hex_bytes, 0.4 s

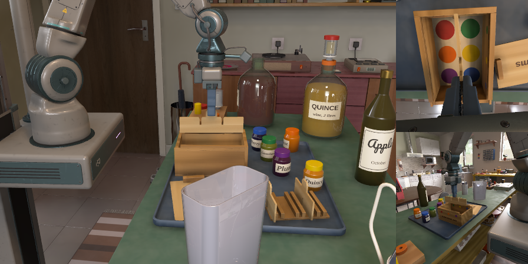R 33 294 959, 0 100 0, -1 0 -100, 2. Camera 466, 0 35 94, 100 1 0

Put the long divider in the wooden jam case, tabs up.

7D57CE84E7FB804863FFF
